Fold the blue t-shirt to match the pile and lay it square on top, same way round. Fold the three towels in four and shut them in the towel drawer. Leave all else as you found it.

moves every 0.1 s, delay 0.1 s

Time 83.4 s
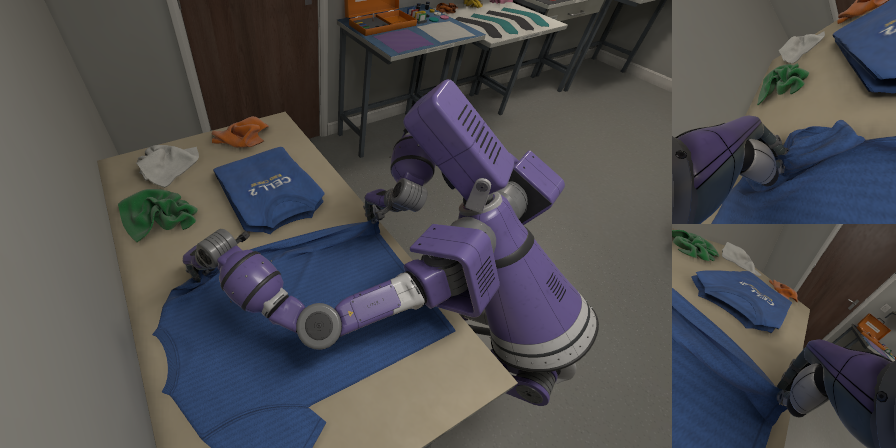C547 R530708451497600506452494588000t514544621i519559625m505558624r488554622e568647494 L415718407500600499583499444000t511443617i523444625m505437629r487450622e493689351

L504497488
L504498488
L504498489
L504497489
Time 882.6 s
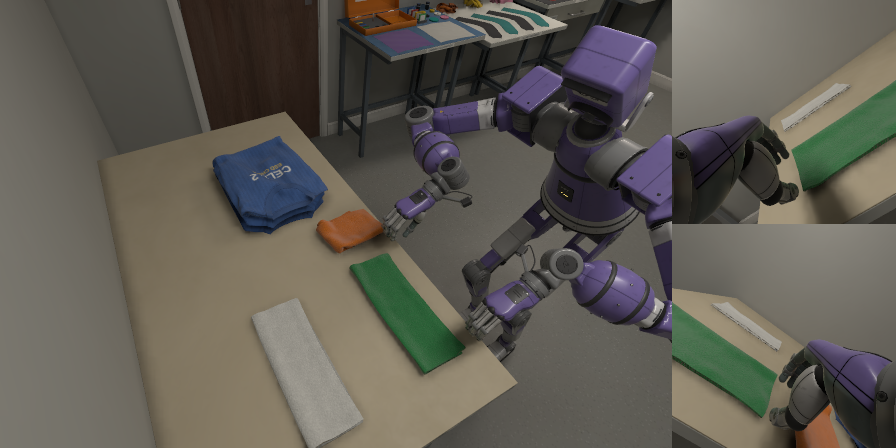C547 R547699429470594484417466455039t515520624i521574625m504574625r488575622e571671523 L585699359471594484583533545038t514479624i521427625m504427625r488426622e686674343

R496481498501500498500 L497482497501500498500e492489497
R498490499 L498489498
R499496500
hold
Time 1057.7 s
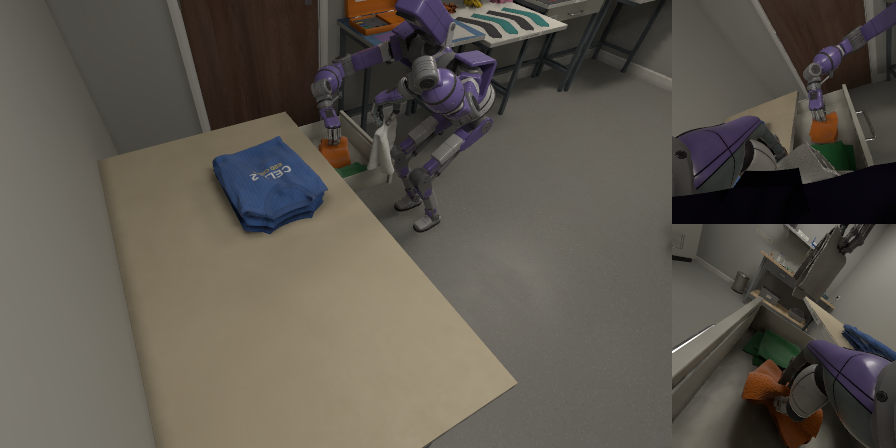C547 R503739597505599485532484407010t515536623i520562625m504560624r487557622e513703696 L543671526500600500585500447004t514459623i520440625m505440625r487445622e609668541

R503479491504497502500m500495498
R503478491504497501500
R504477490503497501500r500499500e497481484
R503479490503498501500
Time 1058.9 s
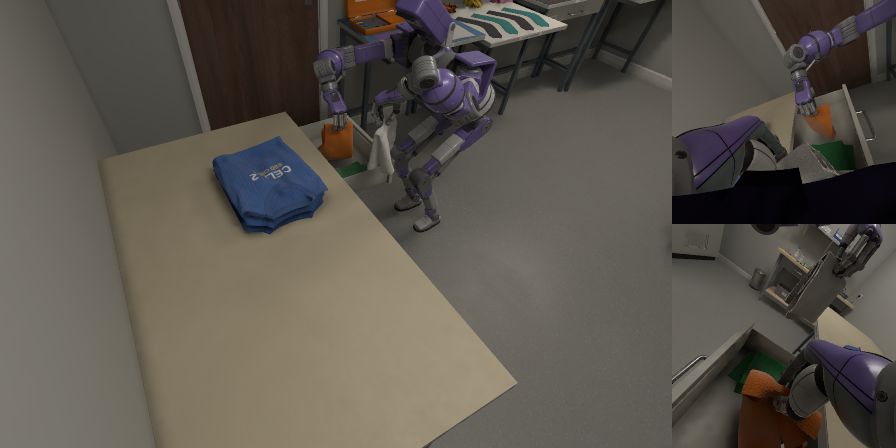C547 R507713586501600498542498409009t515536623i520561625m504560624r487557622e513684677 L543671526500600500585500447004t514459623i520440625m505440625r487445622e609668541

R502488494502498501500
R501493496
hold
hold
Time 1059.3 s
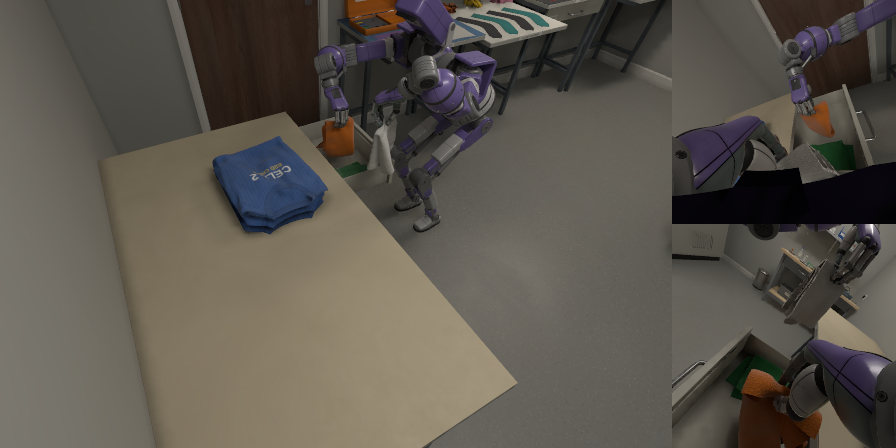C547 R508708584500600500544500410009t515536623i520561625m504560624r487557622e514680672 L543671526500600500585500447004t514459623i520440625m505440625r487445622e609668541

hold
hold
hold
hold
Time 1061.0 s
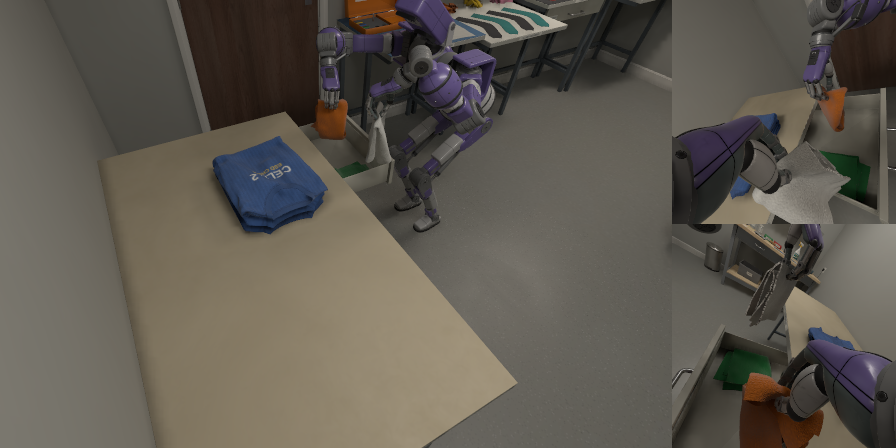C547 R500694596500600500508500400009t513536623i520561625m504560624r487557622e510672687 L539671540500600500598500480004t513459623i520441625m505440625r487445622e615674539

R488489517500517500500 L495501518501486500500r501501500
R488491517501517500500 L496501516500488500500
R488492517501516500500 L496501516500490500500
R487493517500516500500 L495501516500491500500r500501500
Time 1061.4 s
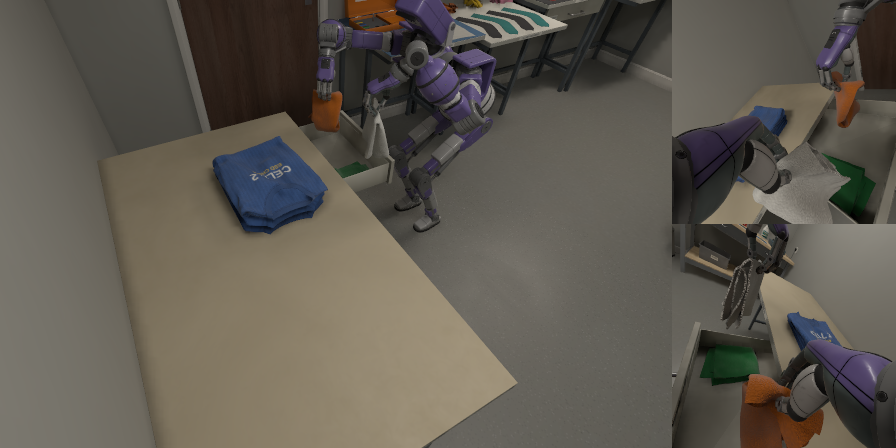C547 R495689603500600500484500401009t513537623i520561625m504560624r487557622e510669694 L537672548500600500600500500003t513459623i520441625m505440625r488445622e614674539

R487493517500516500500e501492518 L495501516500491500500
R487493517500517500500t505517494 L495501516500492500500
R487493517500517500500 L496501516500491500500
R486495517500517500500m500494498 L496502515500491500500
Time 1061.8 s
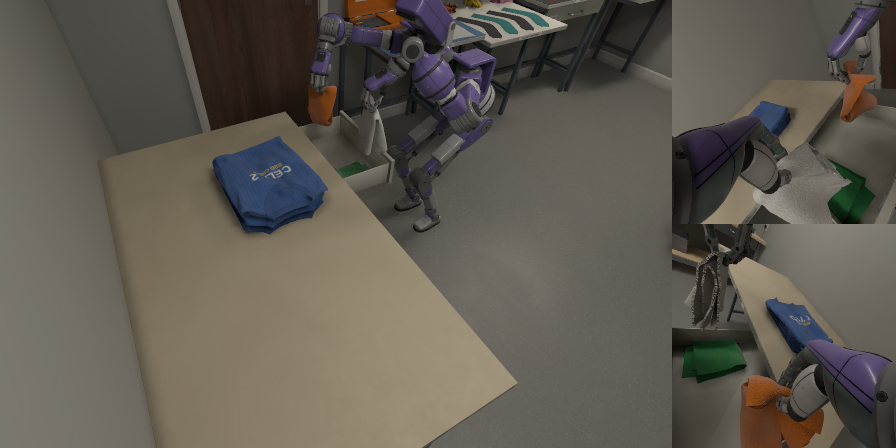C547 R490686610500600500461500408009t512537623i520560625m504560625r487557622e510666700 L535673554500600500599500512003t513459623i520441625m505440625r488445622e612674540

R486494517500516500500 L496502515500491500500
R486495517501516500500r500498499 L497501514500491500500
R486496516501517500500t505518494 L497501513500491500500
R486496516500517500500 L497501513500491500500e495492502
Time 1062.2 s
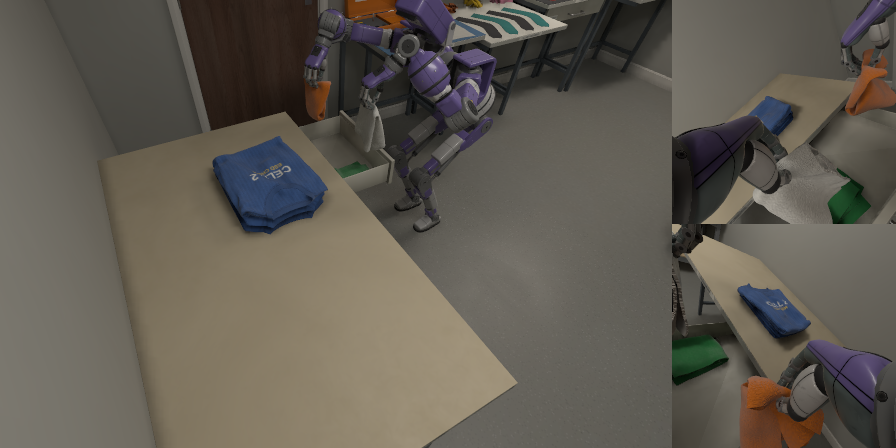C547 R484684617500600500441500419009t512536623i520560625m504560625r487557622e510664705 L533673560500600500597500525003t512459623i520441625m505440625r488445622e608673541

R486496517500517501500 L497501513500491500500e496489502
R485497517500517501500i500489497e502494508 L497501512500491500500e496491502
R485497516500516500500 L497501512500491500500e494492503
R487498514500514500500t506518493i500488496 L498501510500492500500e495491503
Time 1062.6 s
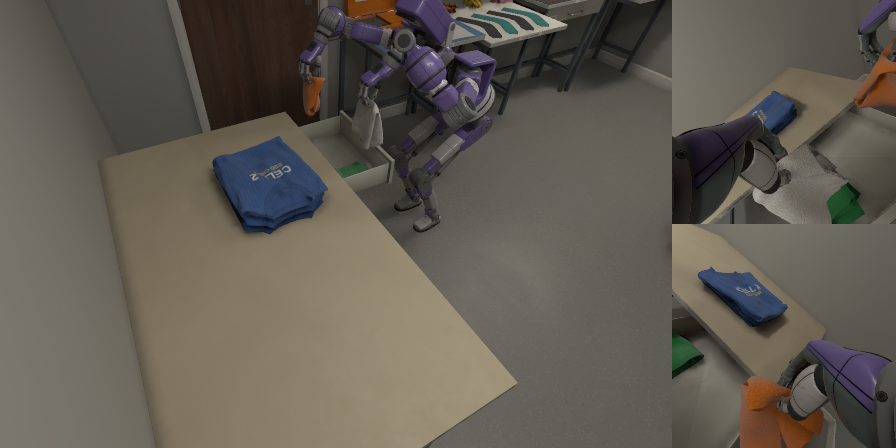C547 R478683623500600500423500436009t511537623i521560625m504561625r487557622e511663708 L532674566500600500593500537003t512459623i520441625m505440625r488445622e606670542

R490499511501512500500t506519493m500493498r501498500 L498501508500494500500e497492502
R493500508501509500500 L499501505500496500500e500492501
R494500505500506500500 L499501504500497500500e500493501
R496499504m500493497r500498499 L500500502500498500500
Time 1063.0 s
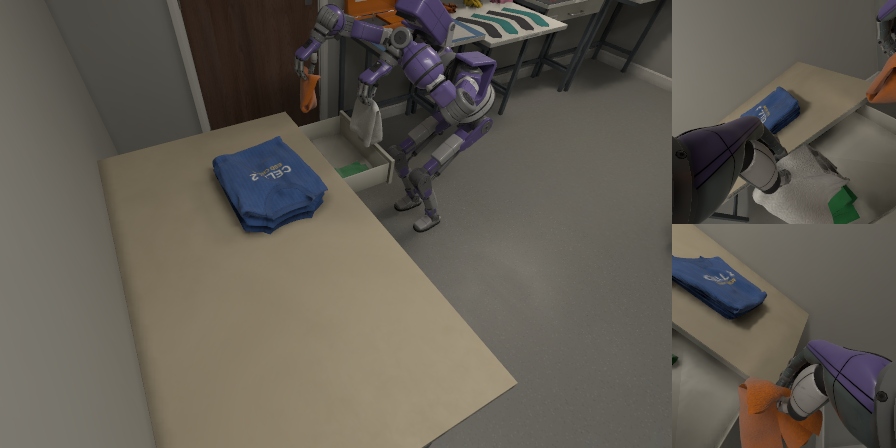C547 R474682628500600500413500450008t511536623i522559625m504560625r487556622e511662709 L531675569500600500589500546003t512459623i520441625m505440625r488445622e605666543

hold
R500499500r500498499
hold
hold
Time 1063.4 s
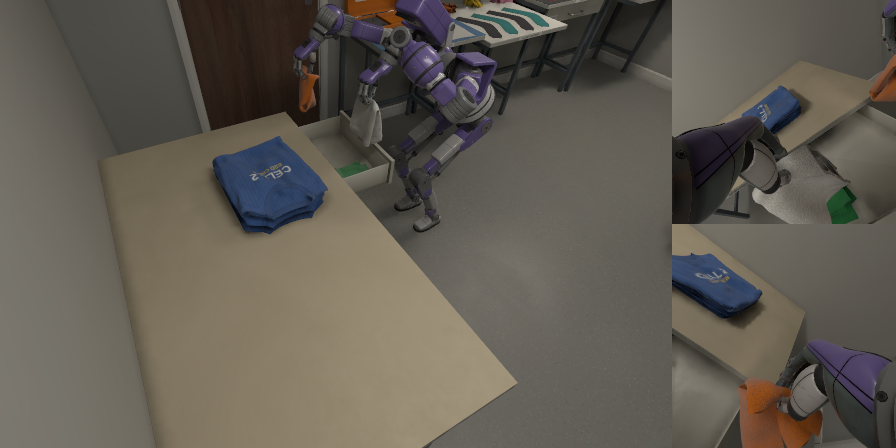C547 R473682629500600500412500452008t511536623i522559625m504560625r487556622e511662709 L531675570500600500588500547003t512459623i520441625m505440625r488445622e605665543

hold
hold
R500500500500501500500
hold
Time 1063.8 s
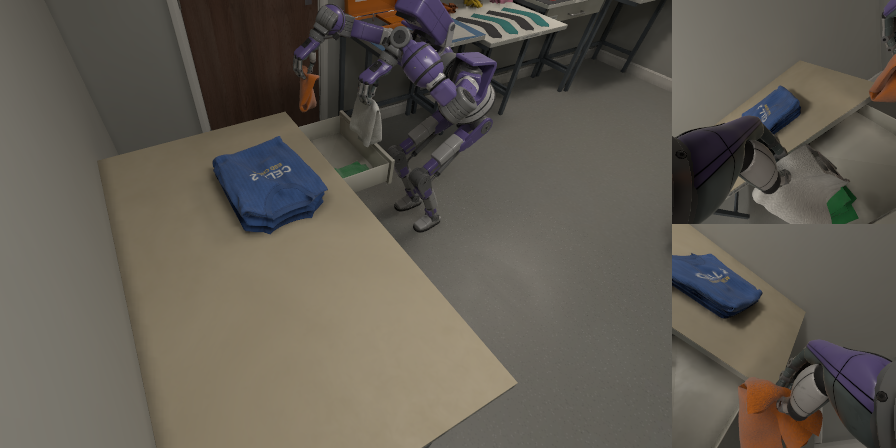C547 R473682629500600500412500452008t511536623i522559625m504560625r487556622e511662709 L531675570500600500588500547003t512459623i520441625m505440625r488445622e605665543

B500501500
B501503500
B501506500
B501508500
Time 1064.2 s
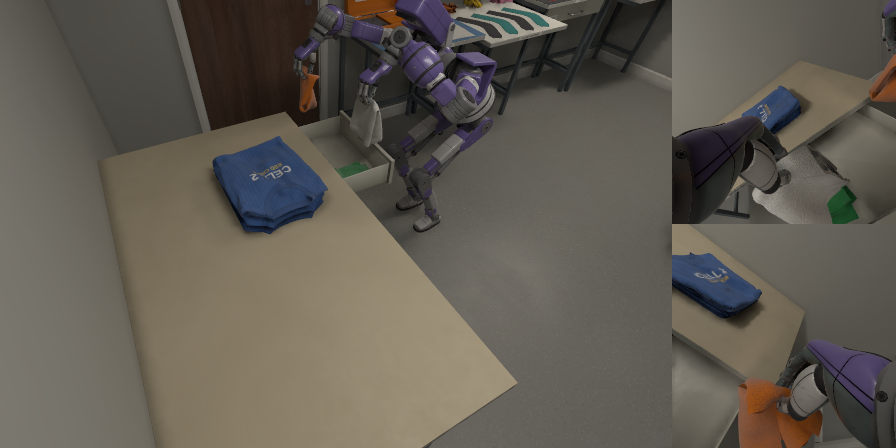C547 R473682629500600500412500453008t511536623i522559625m504560625r487556622e511662709 L531674569500600500588500547003t512459623i520441625m505440625r488445622e605665543

B501510500
B502511500
B503513500
B503515500
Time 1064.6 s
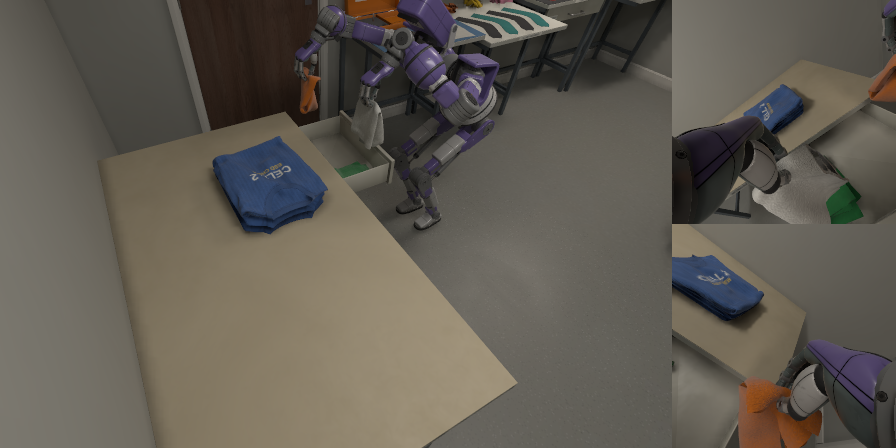C547 R474682626500600500412500453008t511536623i522559625m504560625r487556622e513662705 L533674566500600500588500547003t512459623i520441625m505440625r488445622e606665539

B503518500
B503520500
B503521500
B504522500
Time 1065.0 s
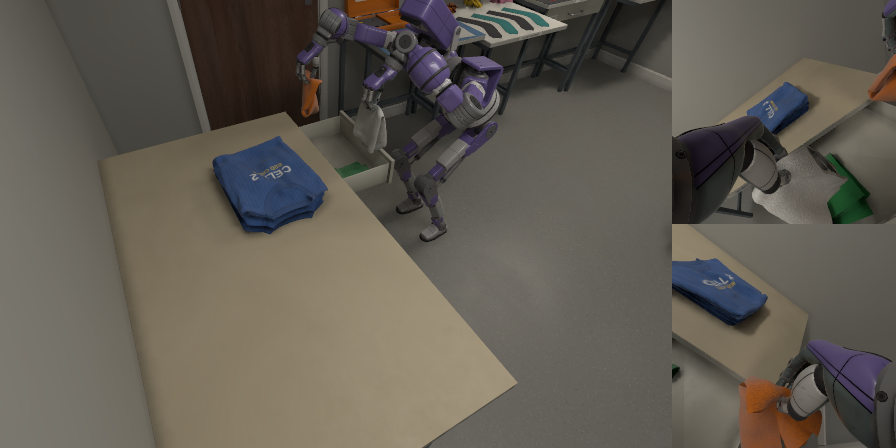C547 R477682618500600500412500453008t511536623i522559625m504560625r487556622e515662698 L535675559500600500588500547003t512459623i520441625m505440625r488445622e609665532

B504524500
B504526500
B505528500
B505529500
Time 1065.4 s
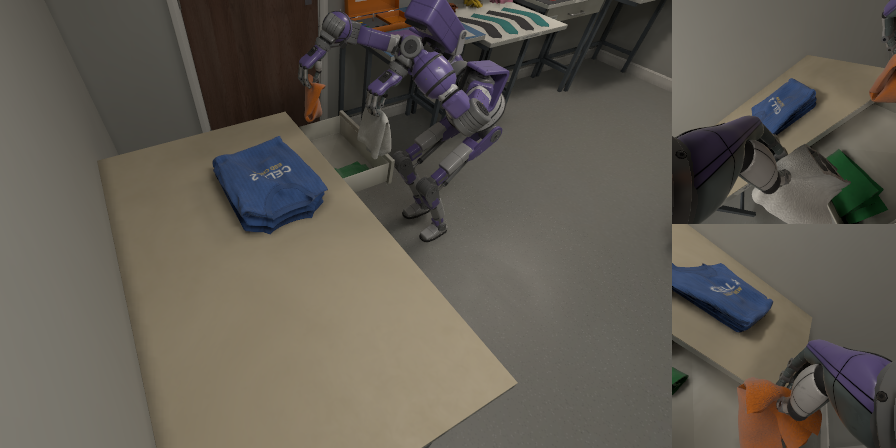C547 R480682609500600500412500453008t511536623i522559625m504560625r487556622e518662689 L538675549500600500588500547003t512459623i520441625m505440625r488445622e612665523

B505530500
B505532500
B506533501
B506534501
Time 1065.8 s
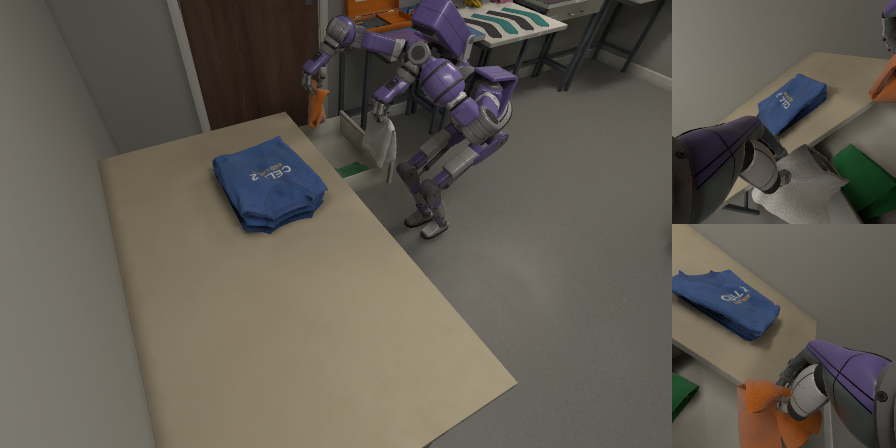C547 R484682597500600500412500453008t511536623i522559625m504560625r487556622e522662677 L542674538500600500588500547003t512459623i520441625m505440625r488445622e616665511

B506536500
B506537500
B506538500
B507539500
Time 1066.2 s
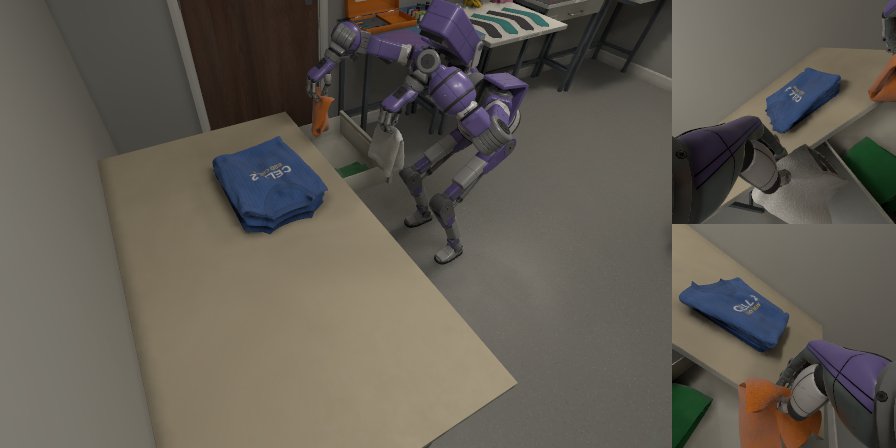C547 R489682583500600500412500453008t511536623i522559625m504560625r487556622e527662663 L547675523500600500588500547003t512459623i520441625m505440625r488445622e621665497

B507540500
B507541500
B507541500
B507543500
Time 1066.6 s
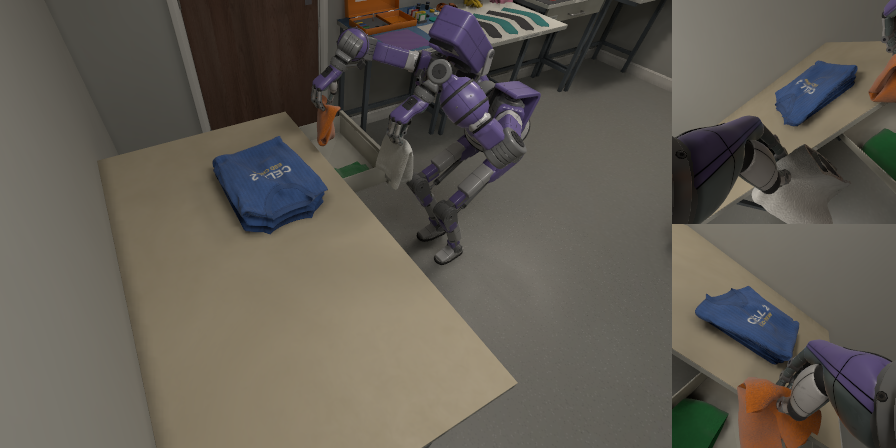C547 R494682567500600500412500453008t511536623i522559625m504560625r487556622e532662647 L552675507500600500588500547003t512459623i520441625m505440625r488445622e626665481

B507543500
B507542500
B507542500
B507542501
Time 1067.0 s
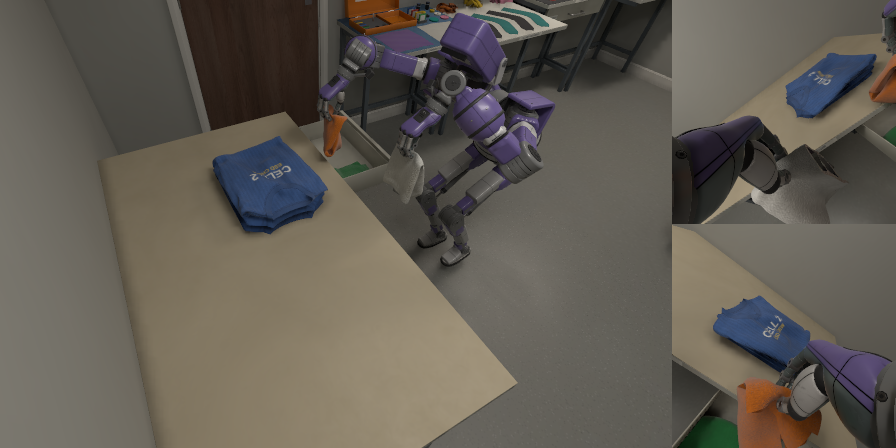C547 R500682550500600500412500453008t511536623i522559625m504560625r487556622e538662630 L558675491500600500588500547003t512459623i520441625m505440625r488445622e632665464

B508544500
B508543500
B507544500
B507544501
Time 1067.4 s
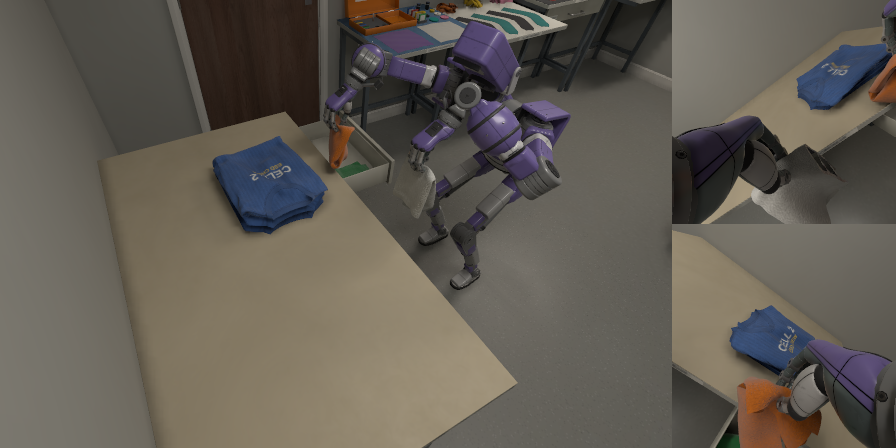C547 R506682533500600500412500453008t511536623i522559625m504560625r487556622e544662613 L564675474500600500588500547003t512459623i520441625m505440625r488445622e638665447

B507544500
B507542500
B507541500
B507540500
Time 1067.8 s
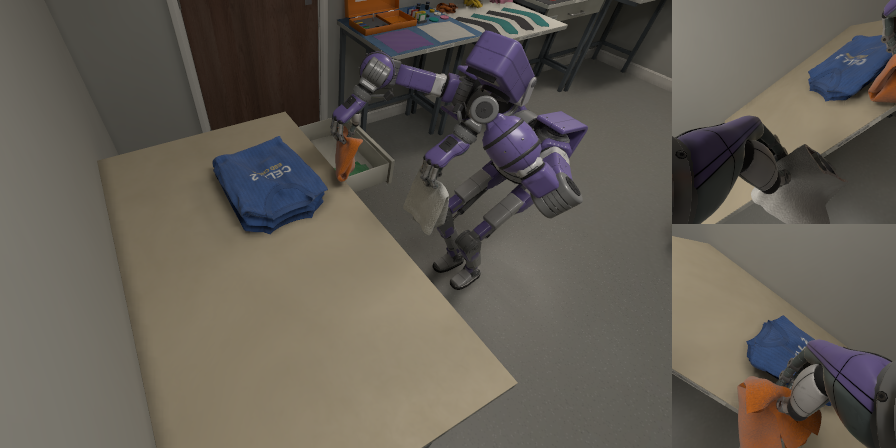C547 R512682516500600500412500453008t511536623i522559625m504560625r487556622e550662596 L570675456500600500588500548003t512459623i520441625m505440625r488445622e644665430

B507541500
B507541500
B507539500
R500500501 B507538500
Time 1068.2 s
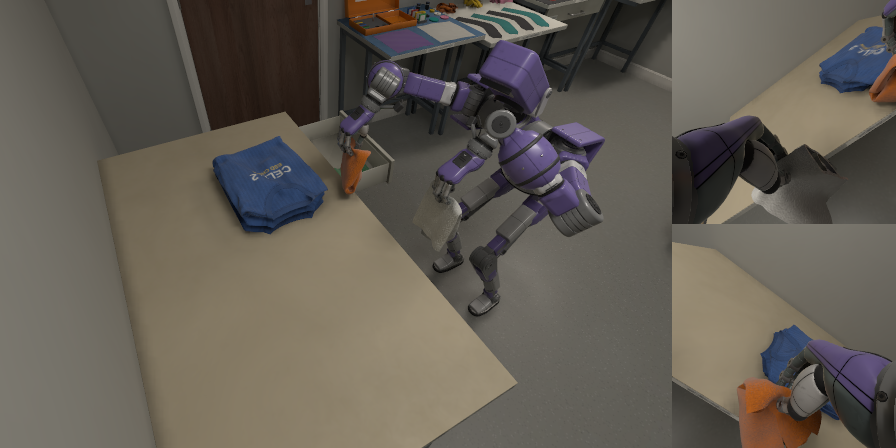C547 R517682500500600500412500453008t511536623i522559625m504560625r487556622e555662580 L576675440500600500588500548003t512459623i520441625m505440625r488445622e649665414

B506537500
B506536501
B506534501
B506534500
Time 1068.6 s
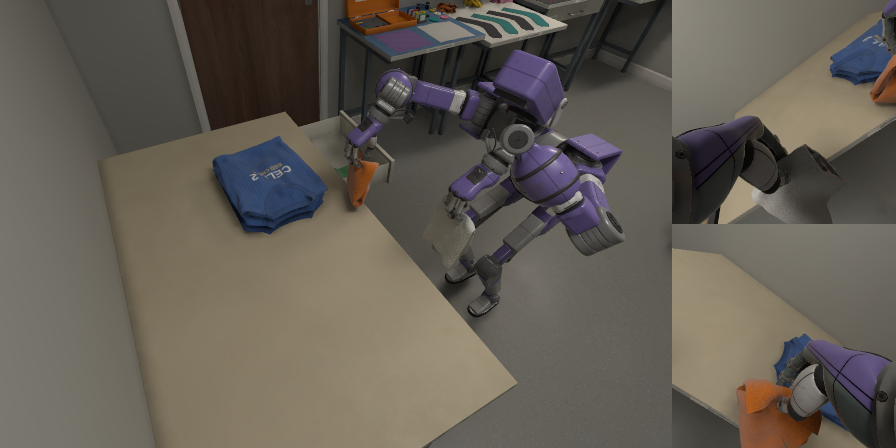C547 R522682485500600500412500453008t511536623i522559625m504560625r487556622e560662565 L581675425500600500588500548003t512459623i520441625m505440625r488445622e655665400

B505532500
B505531500
B505529500
B505528500
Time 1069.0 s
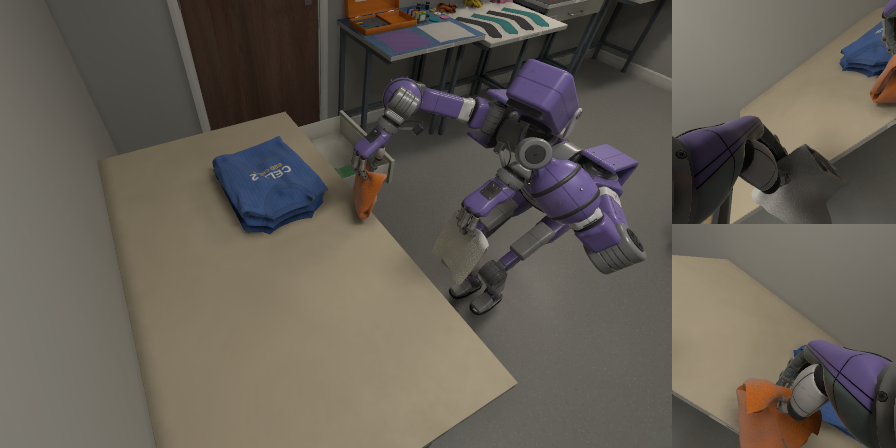C547 R527682472500600500412500452008t511536623i522559625m504560625r487556622e565662552 L585675413500600500588500548003t512459623i520441625m505440625r488445622e659665387

B504526500
B504524500
B504523500
B504521500
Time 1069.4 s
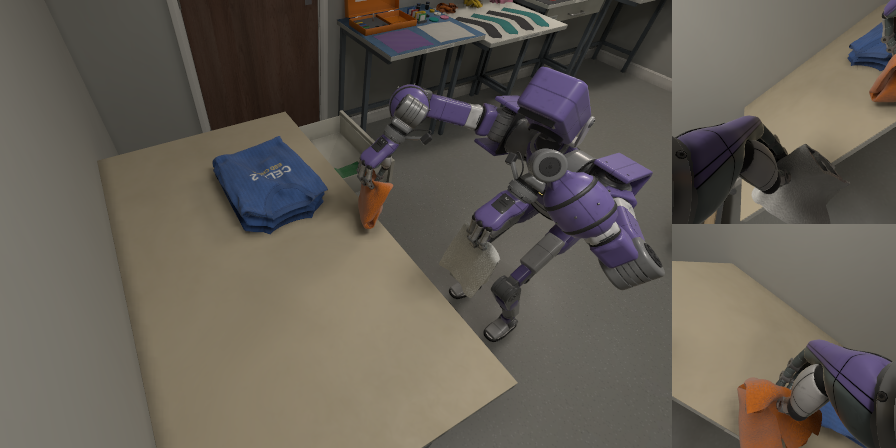C547 R530682463500600500412500453008t511536623i522559625m504560625r487556622e568662542 L588675403500600500588500548003t512459623i520441625m505440625r488445622e663665376

B503519500
B503517500
B502515500
B502514500
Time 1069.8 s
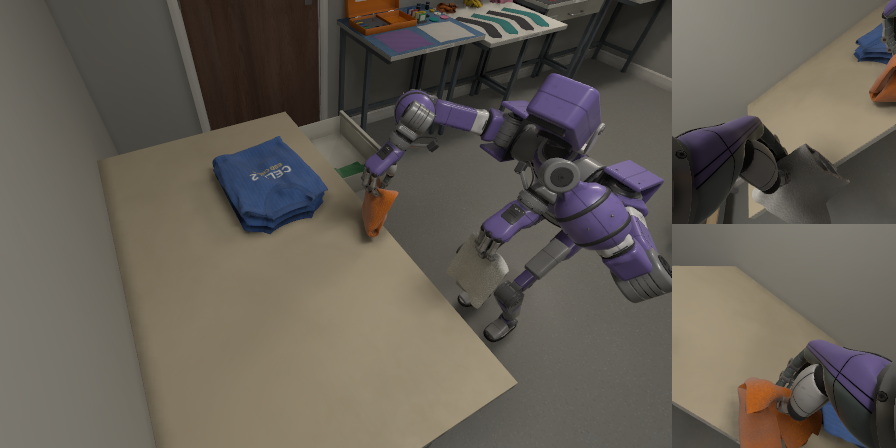C547 R533682455500600500412500453008t511536623i522559625m504560625r487556622e571662534 L591675395500600500588500548003t512459623i520441625m505440625r488445622e665665368

B502511500
B502510500
B501508500
B501506500
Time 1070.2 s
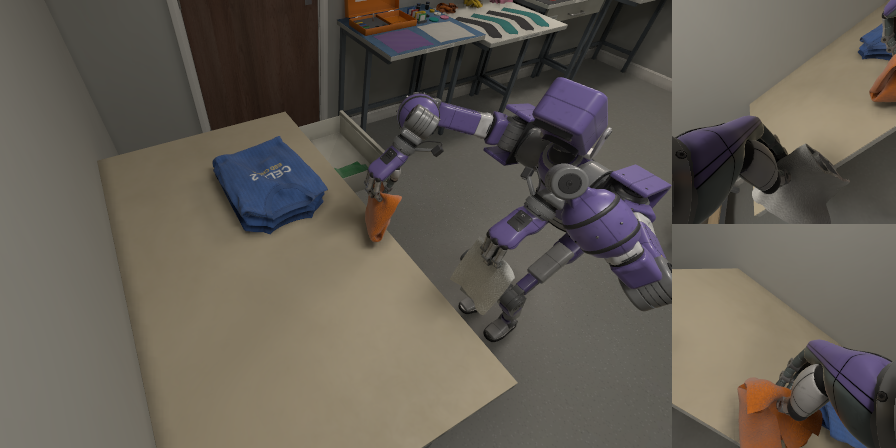C547 R535682449500600500412500453008t511536623i522559625m504560625r487556622e573662529 L593675390500600500588500548003t512459623i520441625m505440625r488445622e667665364

hold
hold
hold
hold
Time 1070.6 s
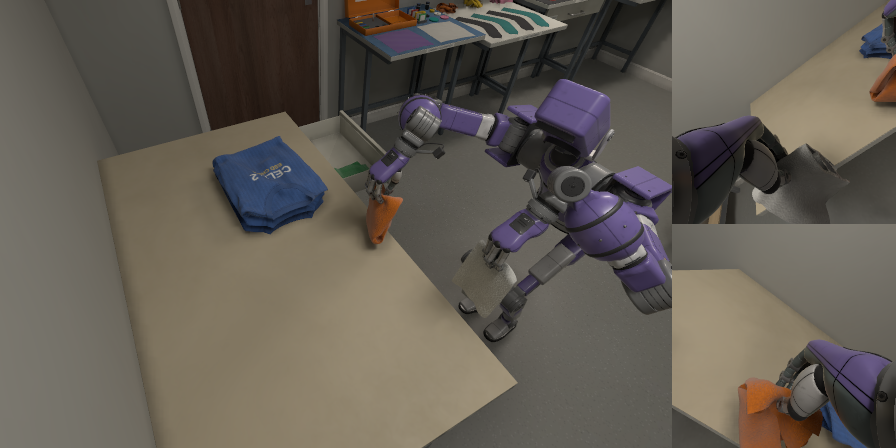C547 R535682448500600500412500453008t511536623i522559625m504560625r487556622e573662528 L594675388500600500588500548003t512459623i520441625m505440625r488445622e668665362

hold
hold
hold
hold
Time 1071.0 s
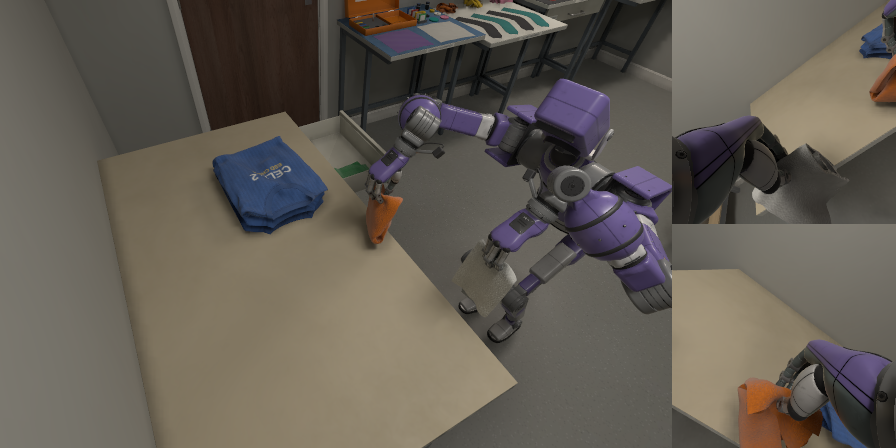C547 R535682448500600500412500453008t511536623i522559625m504560625r487556622e573662528 L594675388500600500588500548003t512459623i520441625m505440625r488445622e667665362

hold
hold
hold
hold
